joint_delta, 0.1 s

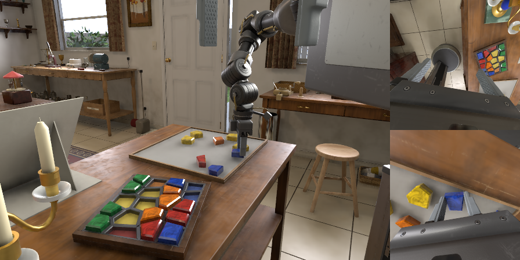R joints 64 93 -119 134 -44 -33 125, 169 -473 43, 0 0 -100, 14 99 0, 42. L joints 147 19 -124 125 -49 37 -137, 401 148 418, 0 0 -100, 49 -87 0, 110. Torso joints 786. Base. Camera 506 419 406, -17 -94 -29, -98 18 0

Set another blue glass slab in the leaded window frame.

R519523538533433514526490 B500500500
